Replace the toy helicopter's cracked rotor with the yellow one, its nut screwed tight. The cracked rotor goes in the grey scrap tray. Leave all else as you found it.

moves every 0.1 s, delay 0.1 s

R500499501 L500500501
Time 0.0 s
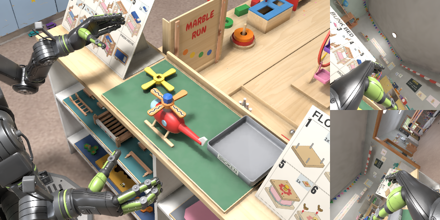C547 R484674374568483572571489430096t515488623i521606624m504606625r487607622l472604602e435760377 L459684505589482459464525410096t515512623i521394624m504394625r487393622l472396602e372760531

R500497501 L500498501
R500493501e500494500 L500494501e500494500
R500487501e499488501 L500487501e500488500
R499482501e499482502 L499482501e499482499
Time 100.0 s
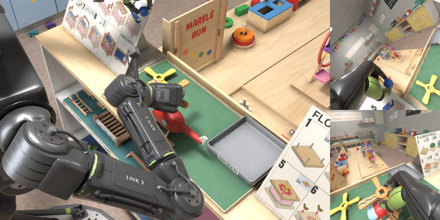C547 R507705457507576565599500489020t515522625i515569626m507545563r490543556l478542551e507694363 L483678527528594520406531484013t515473624i515435626m506455563r490457556l478459551e374640536

R539499481500506500500e506489474
R544499479500506500500e506486472
R546498479500506500500e504487473
R546498479500507500500e503488475
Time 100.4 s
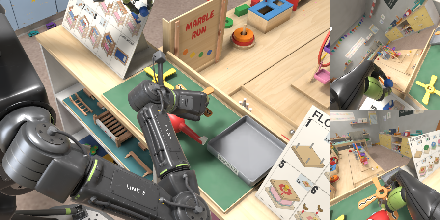C547 R528705448513576564598500479020t515522625i515569626m507545563r490543556l478542551e510689351 L483678527528594520406531484013t515473624i515435626m506455563r490457556l478459551e374640536

R546499478500507499500
R546499478500507499500
R545502479500507500500
R543509480501506500500t502514497i502486497
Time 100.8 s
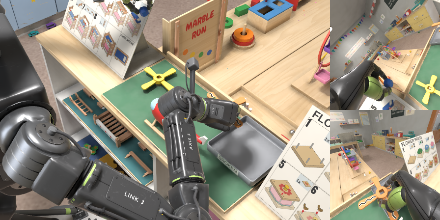C547 R546706440519576562596500471020t515522625i515569626m507545563r490543556l478542551e510685343 L483678527528594520406531484013t515473624i515435626m506455563r490457556l478459551e374640536

R539519481501505500500i502485496e497498488
R528532486500504500500t502517496i502483495e495504493
R516541492500503499500t502519495i502482494e493511498
R506543496t502521494i503480494
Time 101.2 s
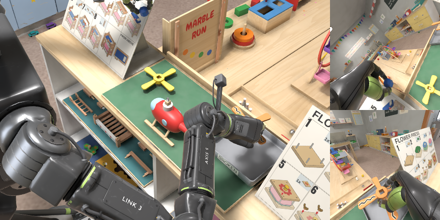C547 R559719434523576561594500465019t516523625i515568625m507545563r490543556l478542551e508686340 L483678527528594520406531484013t515473624i515435626m506455563r490457556l478459551e374640536

R501538499t502522494i503479494 L499499499
R498528500500500500500
R498519499t501515497i501485496
R499509499t501509498i501490498
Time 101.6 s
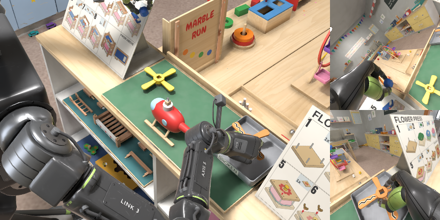C547 R559732434523576561594500465019t516523624i515569625m507545563r490543556l478542551e505692340 L483678527528594520406531484013t515473624i515435626m506455563r490457556l478459551e374640536

hold
hold
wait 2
Rt500511498i502489497
Rt500512498i502488497
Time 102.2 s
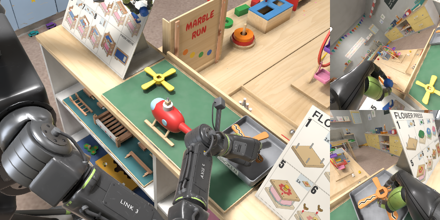C547 R559733434523576561594500465020t516522624i515569626m507545563r490543556l478542551e504692340 L483678527528594520406531484013t515473624i515435626m506455563r490457556l478459551e374640536

hold
Lt500491498
hold
hold
